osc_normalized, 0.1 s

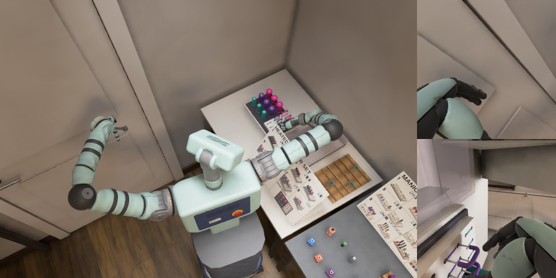R 368 -496 103, 70 13 -70, -17 99 2, 25, tips 13 14 105, 13 65 106, 6 37 62. L 441 329 414, 0 0 -100, -100 0 0, 81, tips 13 10 103, 18 -89 104, 3 -90 105. Base. Camera -431 72 1617, 49 -9 -87, -32 -95 -8

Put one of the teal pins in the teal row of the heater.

[-0.105, -0.031, 0.041, 0.038, 0.047, -0.064, 0.42, 0.000, 0.000, 0.000, 0.000, 0.000, 0.000, 0.000, 0.000, 0.000, 0.000, 0.000, 0.000, 0.000, 0.000, 0.000, -1.00, 0.000, 0.000, 0.000, 0.000, 0.000, 0.000, 0.000, 0.000, 0.000, 0.000, 0.000, 0.000]
